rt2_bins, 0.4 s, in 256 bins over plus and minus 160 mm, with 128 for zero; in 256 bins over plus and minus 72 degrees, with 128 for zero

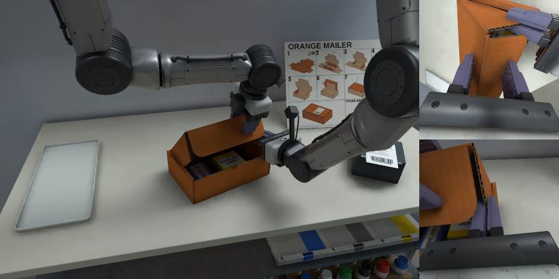R 186 -184 112, 98 13 -13, 13 -99 1, 2. L 189 -125 174, 31 4 -95, -94 -11 -32, 46. Base. Camera -447 237 587, 77 -33 -54, -39 -92 -1

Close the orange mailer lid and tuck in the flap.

0 128 128 128 128 128 128 254 125 128 132 125 154 128 87 128 128 128
